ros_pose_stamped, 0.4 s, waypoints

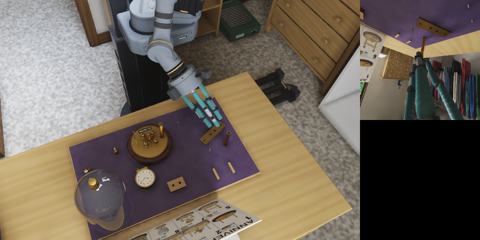R 558 41 131, 68 34 -65, -73 21 -66, 35. Base. Camera 1005 -293 975, -49 23 -84, 41 91 0
pose: {position: {x: 0.5584, y: 0.0407, z: 0.1313}, orientation: {x: -0.618, y: 0.664, z: -0.117, w: 0.404}}
gripper: {position: 0.0345}
base: {forward: 0.0000, left: 0.0000, turn_left: 0.000}

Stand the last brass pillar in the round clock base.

pose: {position: {x: 0.5852, y: 0.0630, z: 0.0836}, orientation: {x: -0.613, y: 0.666, z: -0.121, w: 0.407}}
